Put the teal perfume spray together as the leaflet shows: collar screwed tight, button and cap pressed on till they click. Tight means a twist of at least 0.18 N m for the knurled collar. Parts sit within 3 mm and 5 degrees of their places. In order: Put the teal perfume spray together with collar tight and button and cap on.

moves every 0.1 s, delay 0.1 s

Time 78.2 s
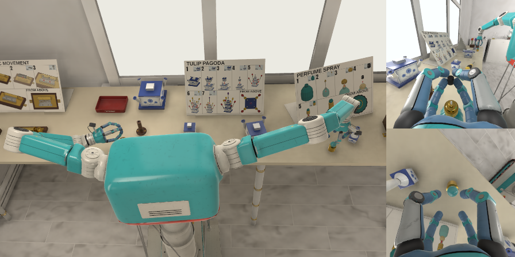C549 R644836509500600500401500513051t500468623i532500623m500532623r468500623e592762462 L385818522593498538526430434016t500513622i512500621m500484623r484500623e304764466

hold
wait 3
Lt500496499i495500498m500509496r509500496
Lt500494497i492500496m500513494r513500494
Lr512500494
hold
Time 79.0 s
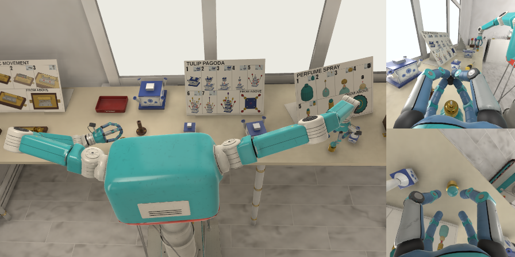C549 R644836509500600500401500513051t500468623i532500623m500532623r468500623e592762462 L385818522593498538526430434012t500510621i509500620m500484623r485500622e304764466

hold
L499499500t500505503i506500503m500503499r503500499
L498504500t500505503
L496510500t500502501i503500501m500506497r505500498
L495513500t500496498i495500498m500511495r511500495
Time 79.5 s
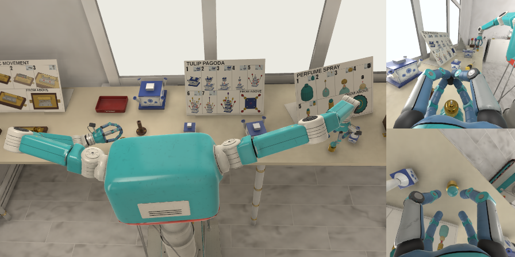C549 R644836509500600500401500513051t500468623i532500623m500532623r468500623e592762462 L385819522593498538526430433015t500512622i510500620m500484623r485500623e304764466

L495513499t500495497i493500496m500513494r512500494
L496512499m500512494
L498511500i497500498
L499509500t500501501i501500501m500508496r507500496
L500506500t500504502i506500503m500503498r503500498
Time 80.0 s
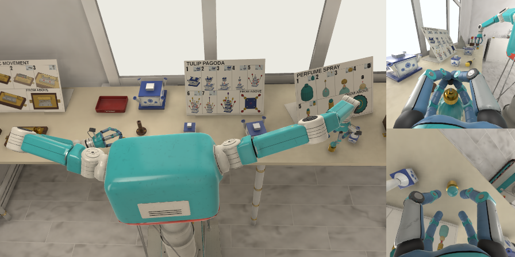C549 R644836509500600500401500513051t500468623i532500623m500532623r468500623e592762462 L383826520593498538526430434010t500508620i507500618m500485622r485500622e304768470

L500503499t500504502
Lt500500499i499500500m500508497r508500497
Lt500496497i493500496m500513494r512500494
hold
Lt500497499
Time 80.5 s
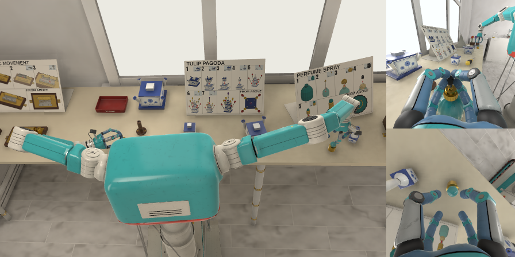C549 R644836509500600500401500513051t500468623i532500623m500532623r468500623e592762462 L383828520593498538526430434012t500510620i508500619m500484622r485500622e304769471

Lt500499500i499500500m500511495r510500495
Lt500504503i506500503m500503499r503500499
hold
Lt500502501i503500501m500506497r505500498
Lt500497498i496500498m500511495r510500495
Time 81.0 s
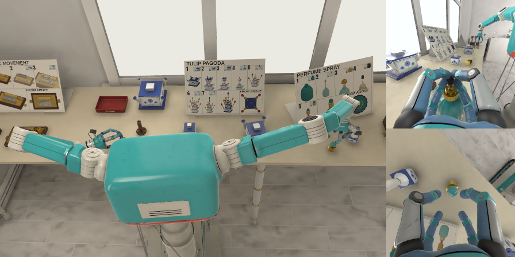C549 R644836509500600500401500513051t500468623i532500623m500532623r468500623e592762462 L383828520593498538526430434015t500512621i510500620m500484623r485500622e304769471

L500499500501500502500t500495497i493500496m500513494r512500494
L501499500501500505500i494500497
L501499499501500506500
L500499498501500505500t500501500i501500500m500509496r509500496e493497494
L500500499t500504502i506500503m500503499r503500499
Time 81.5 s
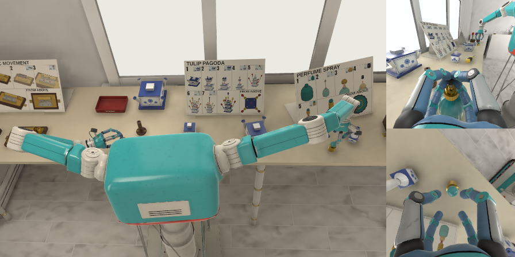C549 R644836509500600500401500513051t500468623i532500623m500532623r468500623e592762462 L384828521593504538530430435010t500508619i507500618m500485622r485500622e304768469

L500501499500500501500t500504502
L500501500t500500501i500500501m500508497r507500497
L500501500t500496498i493500497m500513494r512500494
L500501500i493500496
L500501500t500497498
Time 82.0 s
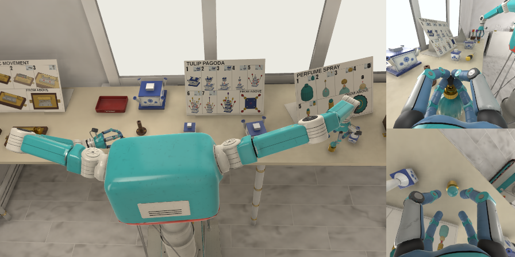C549 R644836509500600500401500513051t500468623i532500623m500532623r468500623e592762462 L384829521592507538531430436012t500510621i509500620m500485623r485500622e303768468

L500502500
Lt500504502i505500502m500503498r504500498
L500501500i506500503r503500499
Lt500501501i501500501m500507497r507500497
Lt500496498i494500497m500512494r512500494
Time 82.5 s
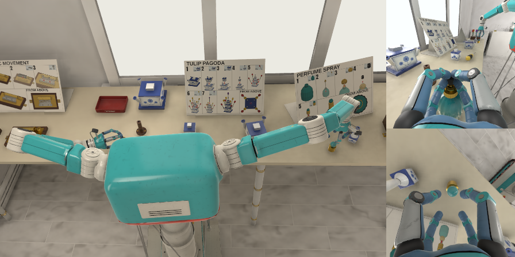C549 R644836509500600500401500513051t500468623i532500623m500532623r468500623e592762462 L384830521592506538531430436014t500511621i510500620m500484622r485500622e304769469

hold
hold
Lt500503501i502500501m500506497r506500497
Lt500513503i513500503m500495500r495500500
Lt500519503i521500504m500487501r487500501
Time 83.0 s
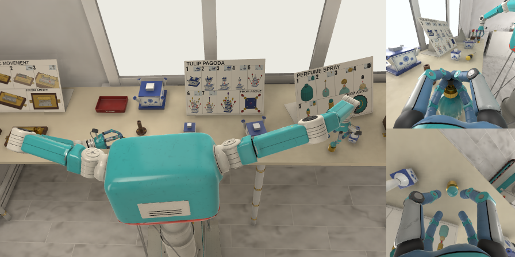C549 R644836509500600500401500513051t500468623i532500623m500532623r468500623e592762462 L384830521592506538531430436011t500509620i507500619m500485622r485500622e304769469

Lt500517502i519500503m500485501r485500501
Lr488500501
Lm500495500r494500500
Lt500501500r498500500
L498499500
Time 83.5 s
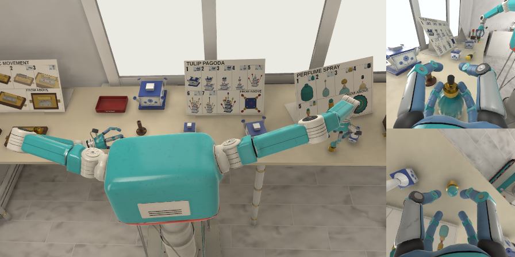C549 R644836509500600500401500513051t500468623i532500623m500532623r468500623e592762462 L384830521592507538531430436046t500530623i528500623m500470623r470500623e304769469

L488497501
L478494503
L478482503
L485469502
L493464501
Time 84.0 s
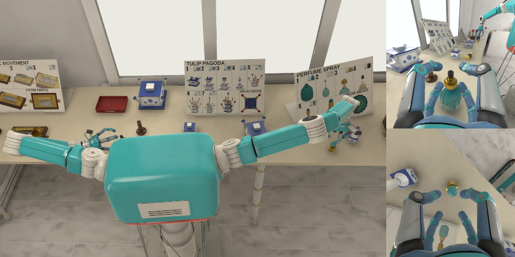C549 R644836509500600500401500513051t500468623i532500623m500532623r468500623e592762462 L377827518592507538531430436046t500530623i529500623m500470623r470500623e302765462

L497469499
L499481499
L500492500
hold
hold
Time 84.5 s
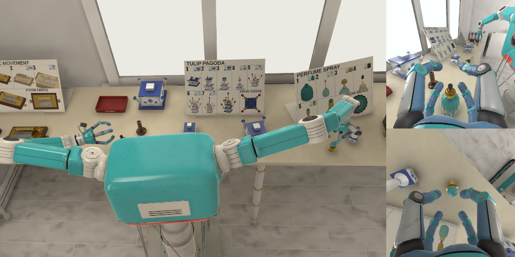C549 R644836509500600500401500513051t500468623i532500623m500532623r468500623e592762462 L376815517592507538532430436046t500530623i529500623m500470623r470500623e302760451

L503499496508504499500t500497500i497500500m500502500r503500500
L507498492517507498500t500495500i496500500m500504500r504500500
L509498490522509496500i496500500r504500500
L509498489524511495500
L509498488526512495500t500495499i492500498m500508498r508500498
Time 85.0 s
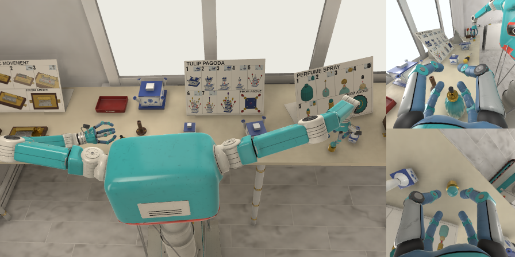C549 R644836509500600500401500513051t500468623i532500623m500532623r468500623e592762462 L379815516595508531530446421039t500526623i526500623m500473623r473500623e302761453

L509498487528512494500t500499500i498500500m500502500r502500500
L509499486530514492500t500495498i494500498m500506498r506500498
L509499486531515491500t500502500i503500501m500498501r498500501
L508499487533516490500t500502501
L508499486534517489500e511497510
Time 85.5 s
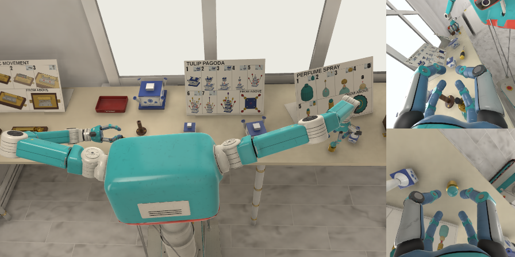C549 R644836509500600500401500513051t500468623i532500623m500532623r468500623e592762462 L387815513598514512513498401030t500522622i521500622m500479622r478500622e303761459

L507499486534518487500
L506498486535520486500
L505498487536521484500
L505498488536522483500
L504499489535524482500
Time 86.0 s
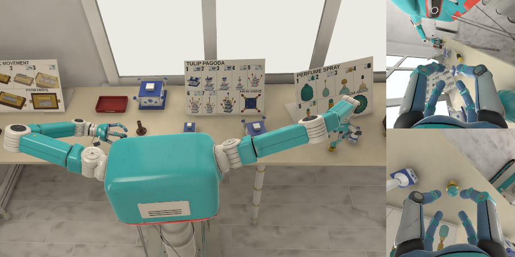C549 R644836509500600500401500513051t500468623i532500623m500532623r468500623e592762462 L394815508596527491476561424035t500524623i524500623m500476623r476500623e304760466

L503498490535525481500
L501498492535527480500
L500498493534528480500e510493506
L501498495534529479500
L500498496533531479500
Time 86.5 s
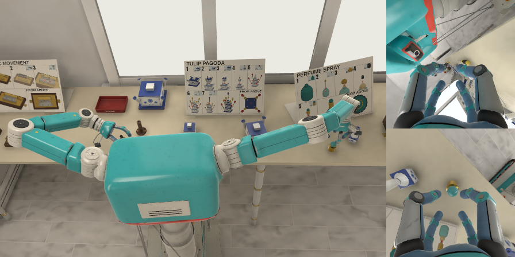C549 R644836509500600500401500513051t500468623i532500623m500532623r468500623e592762462 L398815505585545473454589503035t500524623i524500623m500476623r476500623e307759472

L499498498531533479500
L499498500530534479500
L499499502529534480500
L498499503527535481500
L498498505526537482500e511494505
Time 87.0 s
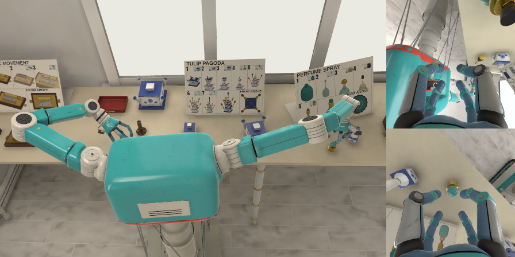C549 R644836509500600500401500513051t500468623i532500623m500532623r468500623e592762462 L397815504566567466483558580035t500524623i524500623m500476623r476500623e310757477

L499498507525538482500e511494505
L499498509523538484500e512495505
L498498510522538486500e509495504
L499498510521537487500e511497504
L499499510519537488500e509496503
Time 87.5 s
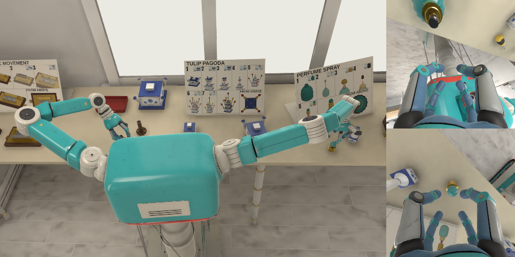C549 R644836509500600500401500513051t500468623i532500623m500532623r468500623e592762462 L394815508543585469547508588035t500524623i524500623m500476623r476500623e313754483

L499499512518537490500e510498504
L499499513517536492500e509499504
L500499513516535494500e510498504
L501498512515534495500e509498503
L501498512514532496500e508497502
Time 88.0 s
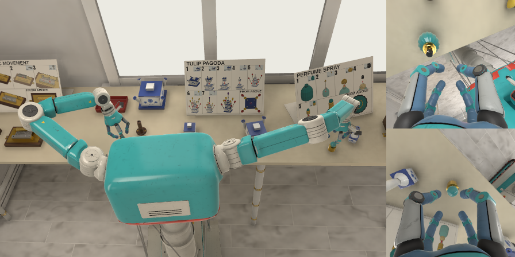C549 R644836509500600500401500513051t500468623i532500623m500532623r468500623e592762462 L390815513522596481592487537035t500524623i524500623m500476623r476500623e316753487

L500499512513530497500
L500499511511528499500
L501499510510526500500
L502498509509524500500
L501498508508521501500
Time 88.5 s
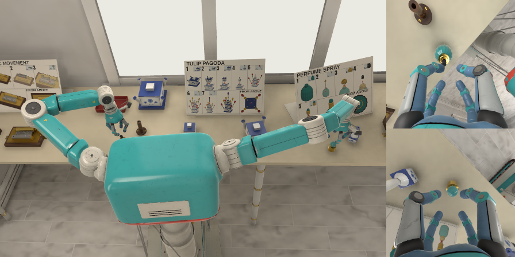C549 R644836509500600500401500513051t500468623i532500623m500532623r468500623e592762462 L386815520506600494598493480035t500524623i524500623m500476623r476500623e319752490

L500498505505512501500
L500498501502504500500
hold
hold
L500508500t500495500i496500500m500504500r504500500
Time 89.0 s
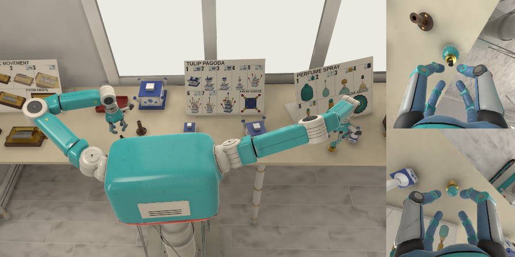C549 R644836509500600500401500513051t500468623i532500623m500532623r468500623e592762462 L385815522500600500592500461035t500524623i524500623m500476623r476500623e320752492

L500517499t500497499i496500499m500504499r504500499
L500521499t500493498i491500497m500509497r509500497
L500520499t500499500i499500500m500501500r501500500
L499518499t500497499i496500499m500504499r504500499
L499514499t500501501i501500502m500498502r499500502e502504502
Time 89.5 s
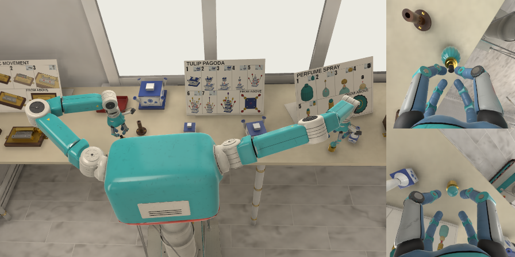C549 R644836509500600500401500513051t500468623i532500623m500532623r468500623e592762462 L386823522500600500592500461023t500519622i518500621m500482621r482500621e320756494

L499511499t500498500i498500500m500502500r502500500
L500508500t500502501i502500501m500498501r498500501
L500505500t500501501
hold
hold
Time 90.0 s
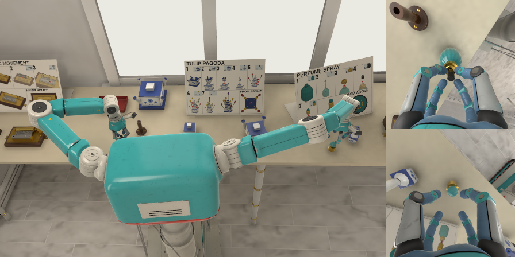C549 R644836509500600500401500513051t500468623i532500623m500532623r468500623e592762462 L385829522500600500592500461025t500519623i519500623m500481623r481500623e320758495

Lt500495499i497500500m500503500r504500500
Lt500494499i496500500m500504500
Lt500495500i496500500m500504500r505500500
Lt500496500i495500500m500504500r505500500
Lt500496500i495500500m500504500r505500500
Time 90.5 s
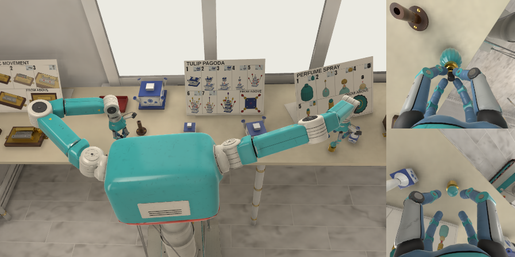C549 R644836509500600500401500513051t500468623i532500623m500532623r468500623e592762462 L386829522500600500592500461017t500514623i516500623m500484623r484500623e320758495

Lt500495500i495500500m500504500r501500500
Li495500500m500505500r499500500
Lt500498499i498500499m500503499r504500498
Lt500495496i494500496m500508495r511500495
Lr509500496
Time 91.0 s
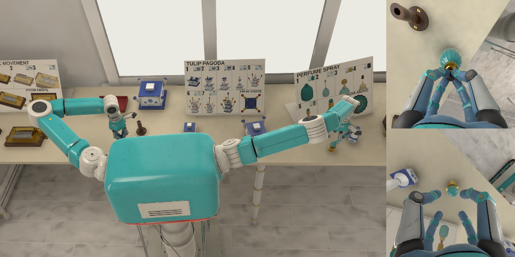C549 R644836509500600500401500513051t500468623i532500623m500532623r468500623e592762462 L386829522500600500592500461011t500511624i511500623m500487624r486500623e320758495

Lt500496497i495500497m500507496r507500497
Lt500496498m500506497
Li496500498
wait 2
Lt500492496i490500495m500512494r512500494
L500499499t500486492i482500489m500520488r520500488
